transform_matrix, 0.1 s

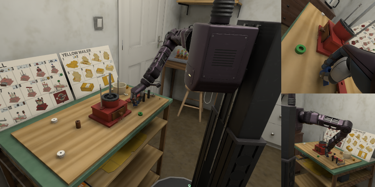R 325 -259 46, 10 6 -99, 83 55 12, 10, tips 13 22 104, 19 40 104, 5 49 108, -8 31 53, -18 34 44. Base. Camera 290 607 523, 1 -90 -43, -100 -4 5
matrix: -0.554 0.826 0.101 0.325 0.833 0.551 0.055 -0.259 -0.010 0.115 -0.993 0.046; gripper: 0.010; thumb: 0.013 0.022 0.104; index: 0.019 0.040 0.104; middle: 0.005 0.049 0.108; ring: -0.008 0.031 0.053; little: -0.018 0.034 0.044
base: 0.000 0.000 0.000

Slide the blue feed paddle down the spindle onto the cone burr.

matrix: -0.553 0.827 0.104 0.325 0.833 0.550 0.054 -0.259 -0.013 0.116 -0.993 0.038; gripper: 0.000; thumb: 0.012 0.030 0.102; index: 0.019 0.039 0.104; middle: 0.005 0.042 0.104
